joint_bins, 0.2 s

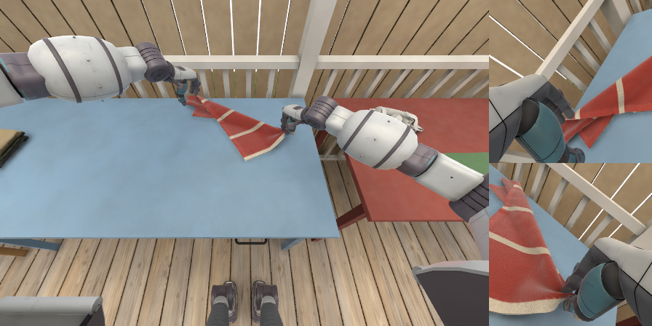R joints 56 49 -61 105 34 -54 42, 710 -189 874, 8 3 -100, 96 26 9, 0, tips 18 45 153, 30 64 155, 5 65 155. L joints 98 50 -102 94 55 -41 31, 809 243 974, 12 14 -98, -89 46 -5, 55, tips 21 -20 153, 30 -96 154, 6 -96 154. Torso joints 539. Base. Head 0 58. Camera 135 1 1503, 53 0 -85, 0 -100 0

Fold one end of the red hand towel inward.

132 130 123 125 139 137 114 0 128 128 128 128 128 128 128 128 128 124 125 129 143 103 109 172 118 128 128 128 128 128 128 128 128 128 128 128 128 128 128 128
